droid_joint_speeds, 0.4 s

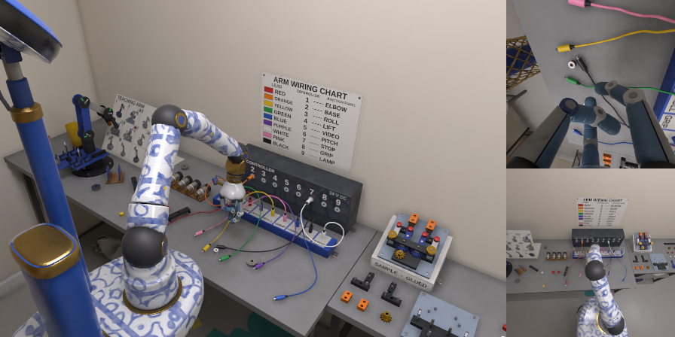R joints -33 43 -30 99 23 59 25, 476 84 916, -23 -3 -97, 82 -54 -18, 24, tips 0 28 102, 13 8 146, -14 8 146. Torso joints 575. Base. Camera -372 -681 1841, 67 52 -53, 62 -79 1

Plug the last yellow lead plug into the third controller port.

[0.12, 0.13, 0.42, 0.08, -0.14, -0.04, -0.98, 0.84, 0.000, 0.000, 0.000, 0.000, 0.000, 0.000, 0.000, 0.000, 0.000, -0.001, 0.000, 0.000, 0.000]
